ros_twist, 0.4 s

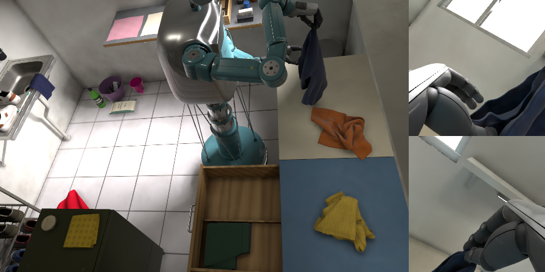R 501 -61 1272, 33 9 -94, 93 -20 30, 0, tips 13 39 124, 22 48 125, 3 48 125. L 467 4 1049, 87 -49 -2, -48 -85 -20, 41, tips 15 -18 124, 21 -74 125, 4 -74 125. Base. Camera 355 -1155 2121, -24 56 -79, 97 9 -24

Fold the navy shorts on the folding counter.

right_twist: {linear: {x: 0.000, y: 0.000, z: 0.000}, angular: {x: 0.00, y: 0.00, z: 0.00}}
right_gripper: {position: 0.000}
right_thumb: {thumb_x: 0.000, thumb_y: 0.000, thumb_z: 0.000}
right_index: {index_x: 0.000, index_y: 0.000, index_z: 0.000}
right_middle: {middle_x: 0.000, middle_y: 0.000, middle_z: 0.000}
left_twist: {linear: {x: 0.000, y: 0.000, z: 0.000}, angular: {x: 0.00, y: 0.00, z: 0.00}}
left_gripper: {position: 0.028}
left_thumb: {thumb_x: 0.000, thumb_y: -0.011, thumb_z: 0.000}
left_index: {index_x: 0.000, index_y: 0.015, index_z: 0.000}
left_middle: {middle_x: 0.000, middle_y: 0.015, middle_z: 0.000}
cmd_vel: {linear: {x: 0.000, y: 0.000}, angular: {z: 0.000}}
